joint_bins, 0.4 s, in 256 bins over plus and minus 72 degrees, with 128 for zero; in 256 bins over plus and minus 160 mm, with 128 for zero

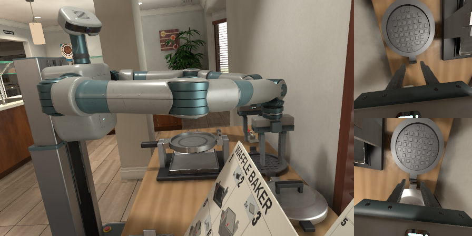R joints 88 20 -94 61 -89 85 -49, 763 -162 837, 0 0 -100, 100 0 0, 52. L joints 87 12 -92 57 -91 86 -45, 762 80 837, 0 0 -100, -100 0 0, 52. Torso joints 628. Base. Camera 500 -920 1217, -8 97 -25, 99 6 -9

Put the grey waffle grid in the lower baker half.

123 127 127 127 126 123 127 103 123 127 127 126 126 124 127 104 128 128 128 128
